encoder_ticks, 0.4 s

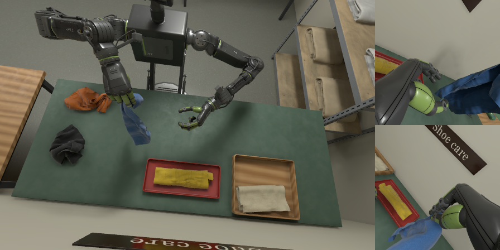R joints 131 27 -88 86 93 -69 42, 511 -14 430, 26 14 -96, 86 42 30, 0, tips 15 42 125, 24 47 125, 6 49 126, -10 43 56, -22 42 51. L joints 49 76 -44 121 103 -19 65, 476 168 254, 10 -98 -18, -99 -10 0, 46, tips 15 -16 124, 24 -78 125, 6 -78 125, -10 -40 66, -22 -39 60. Torso joints 378. Base. Camera 780 164 1005, -34 4 -94, -9 99 8
3543,2350,1046,3032,3103,1267,2522,0,15,42,125,24,47,125,6,49,126,-10,43,56,-22,42,51,2609,2908,1546,3421,3224,1831,2790,46,15,-16,124,24,-78,125,6,-78,125,-10,-40,66,-22,-39,60,378,0,0,2048

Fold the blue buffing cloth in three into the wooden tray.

3491,2366,1095,2991,3178,1297,2342,0,21,82,101,17,30,115,3,29,112,-10,43,56,-21,42,51,2675,2907,1480,3453,3085,1861,2957,46,15,-16,124,24,-78,125,6,-77,125,-10,-40,66,-21,-39,60,378,0,0,2048
